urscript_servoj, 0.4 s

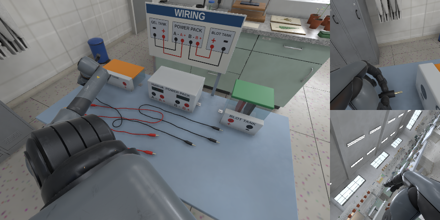R joints 108 82 -61 135 -145 74 -6, 510 -44 569, 71 69 12, 68 -72 12, 96, tips 17 -13 122, 29 106 123, 6 107 125, -18 107 121. L joints -23 46 39 84 15 -77 104, 226 832 43, 35 20 -92, 64 -77 8, 1, tips 18 -33 108, 25 -55 109, 6 -45 64, -14 -43 56. Torso joints 615. Base. Head 49 49. Camera 101 59 568, 43 50 -75, 75 -66 0
servoj([1.8868, 1.4323, -1.0660, 2.3531, -2.5371, 1.2932, -0.1053]) # right
rq_move(0) # right
set_thumb([0.017, -0.013, 0.122]) # right
set_index([0.029, 0.106, 0.123]) # right
set_middle([0.006, 0.107, 0.125]) # right
set_ring([-0.018, 0.107, 0.121]) # right
servoj([-0.4029, 0.8058, 0.6755, 1.4674, 0.2685, -1.3400, 1.8215]) # left
rq_move(253) # left
set_thumb([0.018, -0.033, 0.108]) # left
set_index([0.025, -0.055, 0.109]) # left
set_middle([0.006, -0.045, 0.064]) # left
set_ring([-0.014, -0.043, 0.056]) # left
set_torso([0.615])
set_base([0.000, 0.000, 0.0000])
set_head([0.8525, 0.8493])

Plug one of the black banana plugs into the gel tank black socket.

servoj([1.8873, 1.4335, -1.0654, 2.3541, -2.5363, 1.2933, -0.1052]) # right
servoj([-0.3025, 0.8711, 0.6159, 1.3507, 0.2781, -1.3311, 1.8042]) # left
rq_move(255) # left
set_thumb([0.020, -0.038, 0.106]) # left
set_index([0.024, -0.050, 0.106]) # left
set_middle([0.006, -0.045, 0.063]) # left
set_ring([-0.013, -0.043, 0.056]) # left
set_base([0.000, 0.000, 0.0001])
set_head([0.8496, 0.8486])
